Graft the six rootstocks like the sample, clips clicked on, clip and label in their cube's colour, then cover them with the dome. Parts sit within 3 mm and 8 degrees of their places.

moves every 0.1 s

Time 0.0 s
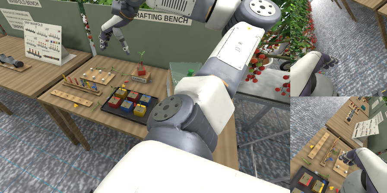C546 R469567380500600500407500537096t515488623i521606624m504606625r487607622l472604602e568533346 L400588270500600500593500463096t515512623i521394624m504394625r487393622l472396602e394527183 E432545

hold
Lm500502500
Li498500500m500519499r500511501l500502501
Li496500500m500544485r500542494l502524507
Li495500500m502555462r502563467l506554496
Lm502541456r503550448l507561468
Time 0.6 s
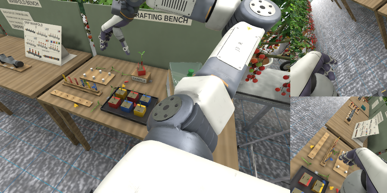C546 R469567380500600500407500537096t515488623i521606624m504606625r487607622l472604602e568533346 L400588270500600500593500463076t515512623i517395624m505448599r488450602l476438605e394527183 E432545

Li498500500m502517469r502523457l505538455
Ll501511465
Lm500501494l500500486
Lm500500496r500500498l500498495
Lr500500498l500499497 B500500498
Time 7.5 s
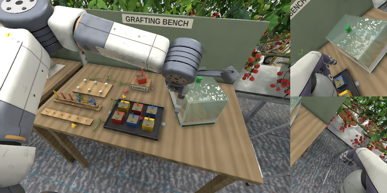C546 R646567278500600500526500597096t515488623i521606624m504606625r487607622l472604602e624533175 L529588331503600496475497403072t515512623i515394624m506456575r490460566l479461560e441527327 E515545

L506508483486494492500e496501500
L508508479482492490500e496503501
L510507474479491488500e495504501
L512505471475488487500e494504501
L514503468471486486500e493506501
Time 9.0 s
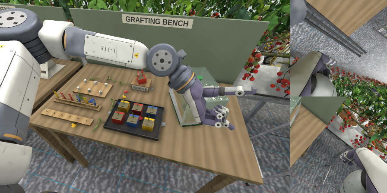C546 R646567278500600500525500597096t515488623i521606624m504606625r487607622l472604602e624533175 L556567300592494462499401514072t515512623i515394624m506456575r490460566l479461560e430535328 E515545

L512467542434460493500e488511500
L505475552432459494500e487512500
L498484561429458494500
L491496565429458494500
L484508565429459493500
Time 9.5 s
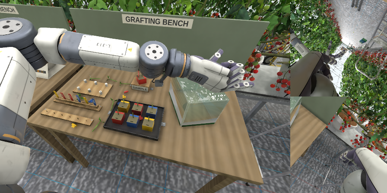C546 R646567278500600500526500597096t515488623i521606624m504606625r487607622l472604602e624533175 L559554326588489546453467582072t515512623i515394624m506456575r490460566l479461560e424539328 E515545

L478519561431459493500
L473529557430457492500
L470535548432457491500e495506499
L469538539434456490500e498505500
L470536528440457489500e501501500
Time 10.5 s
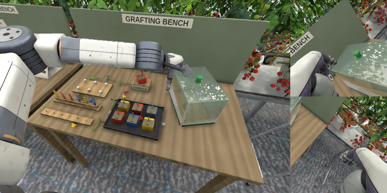C546 R646567278500600500526500597096t515488623i521606624m504606625r487607622l472604602e624533175 L530586360523595523444532424072t515512623i515394624m506456575r490460566l479461560e422543328 E515545

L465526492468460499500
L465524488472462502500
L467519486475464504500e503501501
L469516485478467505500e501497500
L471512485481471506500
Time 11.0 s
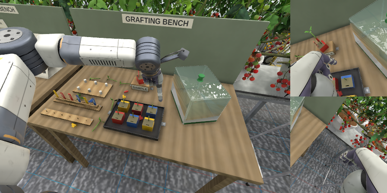C546 R646567278500600500526500597096t515488623i521606624m504606625r487607622l472604602e624533175 L512599353520597485509483402072t515512623i515394624m506456575r490460566l479461560e422544328 E515545

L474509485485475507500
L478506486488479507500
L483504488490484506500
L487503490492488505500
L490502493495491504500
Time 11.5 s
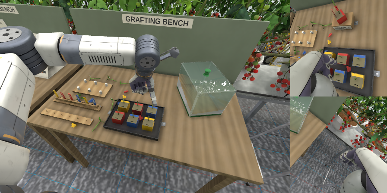C546 R646567278500600500526500597096t515488623i521606624m504606625r487607622l472604602e624533176 L502602346518594472543467416072t515512623i515394624m506456575r490460566l479461560e422543328 E515545

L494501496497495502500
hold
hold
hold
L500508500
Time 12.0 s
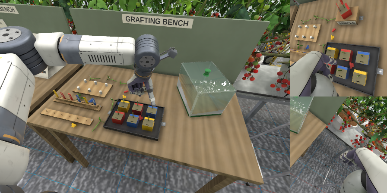C546 R646567278500600500526500597096t515488623i521606624m504606625r487607622l472604602e624533175 L501602345518594470547466419072t515512623i515394624m506456575r490460566l479461560e421544328 E515545

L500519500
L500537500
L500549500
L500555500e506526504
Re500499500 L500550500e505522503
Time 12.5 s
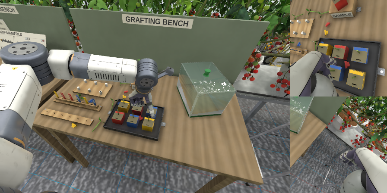C546 R646567278500600500525500597096t515488623i521606624m504606625r487607622l472604602e624533175 L500620345517594470547465419072t515512623i515394624m506456575r490460566l479461560e422553329 E515545

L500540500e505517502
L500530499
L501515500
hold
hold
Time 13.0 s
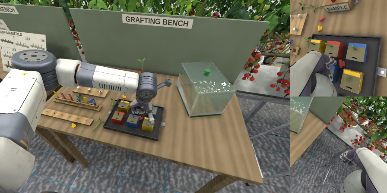C546 R646567278500600500526500597096t515488623i521606624m504606625r487607622l472604602e624533175 L501633345517594470547466419072t515512623i515394624m506456575r490460566l479461560e424558330 E515545

hold
L499506500
L498513501
L498519501500499501500
L499520501
L500519500
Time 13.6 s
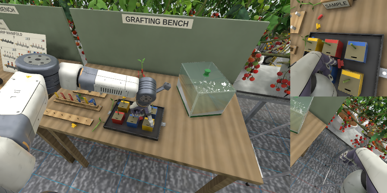C546 R646567278500600500526500597096t515488623i521606624m504606625r487607622l472604602e624533175 L500639345517594470548466419072t515512623i515394624m506456575r490460566l479461560e424562330 E515545

L500516500
L500512500
L500509499
L503505499
L506504500
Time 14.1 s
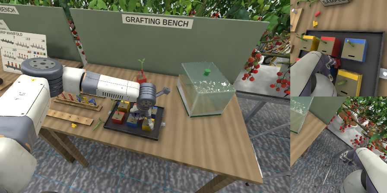C545 R646567278500600500526500597096t515488623i521606624m504606625r487607622l472604602e624533176 L500643345517594471548467419072t515512623i515394624m506456575r490460566l479461560e425565330 E515545

L508504504
L508503508
L507503512i502501501e508499502
L505503514
L504501516
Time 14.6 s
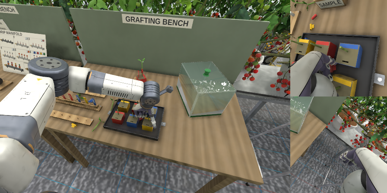C546 R646567278500600500526500597096t515488623i521606624m504606625r487607622l472604602e624533175 L504644349516594471548466419072t515512623i516396624m506456575r490460566l479461560e429564331 E515545

L504499516
L505499516
L504499516
L504500516
L504500516
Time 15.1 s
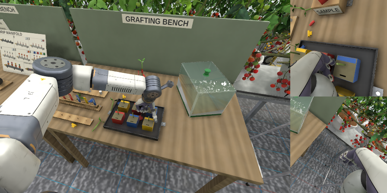C546 R646567278500600500526500597096t515488623i521606624m504606625r487607622l472604602e624533176 L505644356517594470548466419071t515512623i516396624m506456575r490460566l479461560e432565331 E515545

L504500516
L504500515
L504500513
L503500511
L502500509e505496501
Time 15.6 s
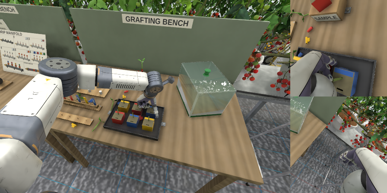C546 R646567278500600500526500597096t515488623i521606624m504606625r487607622l472604602e624533175 L507644363517594470548466419071t515512623i516396624m506456575r490460566l479461560e435566332 E515545

L502500507e505496501
L501497503e500496500
L500493499
L499486498
L500480499
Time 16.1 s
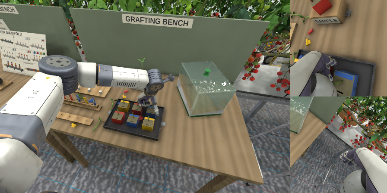C546 R646567278500600500526500597096t515488623i521606624m504606625r487607622l472604602e624533175 L508641364517594471548466419071t515512623i516396624m506456575r490460566l479461560e436564332 E515545

L500476500
L500476500
L500483500
hold
hold
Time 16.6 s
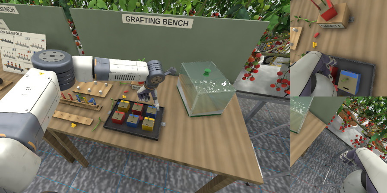C546 R646567278500600500526500597096t515488623i521606624m504606625r487607622l472604602e624533176 L508632365517594471548466419071t515512623i516396624m506456575r490460566l479461560e434560332 E515545

hold
hold
L497492499500506500500
L494484497500513500500
L487481495500525500500e475486495
L480485491500535500500e469486493
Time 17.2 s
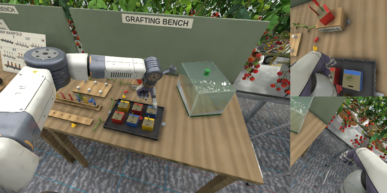C546 R646567278500600500526500597096t515488623i521606624m504606625r487607622l472604602e624533175 L506629364514594469539466414071t515512623i516396624m506456575r490460566l479461560e430557331 E515545

L474490489500542500500
L471493486500545499500
L468495485500547499500
L467498485499547500500
L468502485499547500500e463501482
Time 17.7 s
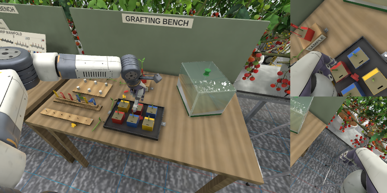C546 R647567278500600500526500597096t515488623i521606624m504606625r487607622l472604602e624533175 L492624358491594468473466410071t515512623i516396624m506456575r490460566l479461560e410555324 E515545

L470505485500545500500e469502483
L475510487500541500500e475503485
L480514490500535500500e483506489
L487518494500524500500
L493519497500514500500
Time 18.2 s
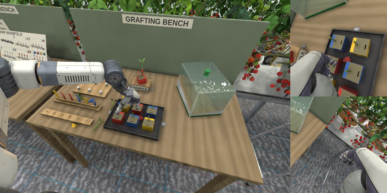C546 R647567278500600500526500597096t515488623i521606624m504606625r487607622l472604602e624533175 L479630352472594481421466448071t515512623i516396624m506456575r490460566l479461560e399557318 E515545

L497514498500506500500
L499507499
L500501500
hold
hold
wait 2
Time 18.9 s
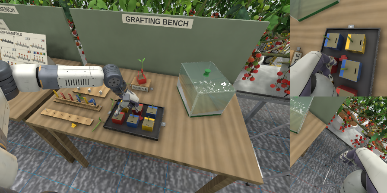C546 R646567278500600500526500597096t515488623i521606624m504606625r487607622l472604602e624533175 L478633352471594483419466452071t515512623i516396624m506456575r490460566l479461560e399559318 E515545

hold
L501500500
hold
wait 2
L499506500
L499513501500501501500
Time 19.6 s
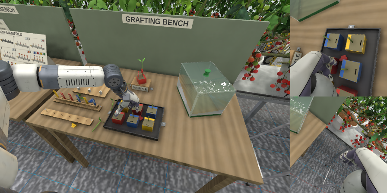C546 R646567278500600500526500597096t515488623i521606624m504606625r487607622l472604602e624533175 L478634352471594483419466452071t515512623i516396624m506456575r490460566l479461560e399559318 E515545

L499519501
L500520501
L500518500
L500515500
L500511499
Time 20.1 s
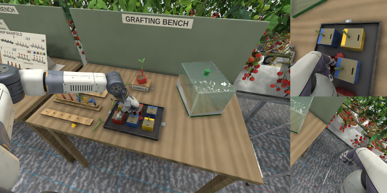C546 R646567278500600500526500597096t515488623i521606624m504606625r487607622l472604602e624533175 L478642352470594483419465453071t515512623i516396624m506456575r490460566l479461560e401563319 E515545

L501508499
L503504499
L505502499
L506500499
L507500498
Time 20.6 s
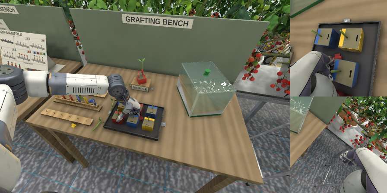C546 R646567278500600500526500597096t515488623i521606624m504606625r487607622l472604602e624533175 L480645352470594483419465453071t515512623i516396624m506456575r490460566l479461560e402564320 E515545

L507500498
L506500498
hold
L502499500
L500496500
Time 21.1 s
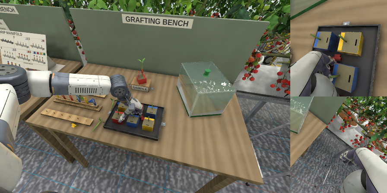C546 R646567278500600500526500597096t515488623i521606624m504606625r487607622l472604602e624533175 L482645351470594483419465453071t515512623i516396624m506456575r490460566l479461560e403564321 E515545

L499492500
L498485500e497490499
L499480500
L499477501500505500500
L499478502499513501500
